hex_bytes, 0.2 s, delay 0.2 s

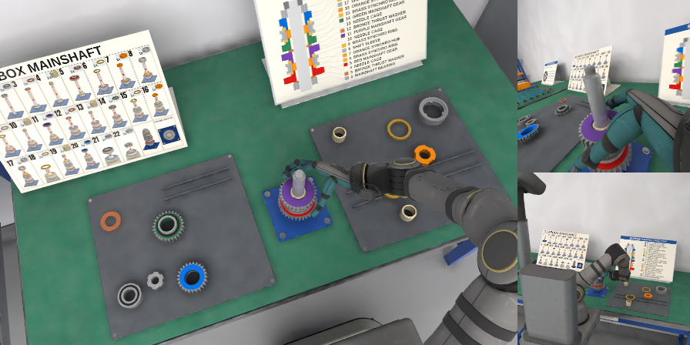R 42 879 353, -74 53 -42, -55 -11 83, 81, tips 13 -14 102, 18 89 104, 3 94 103. Base. Camera 983, -5 91 42, 100 5 0

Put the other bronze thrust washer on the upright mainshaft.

90182273780080080000080181C80E7FD7A28218007DA80F800800800
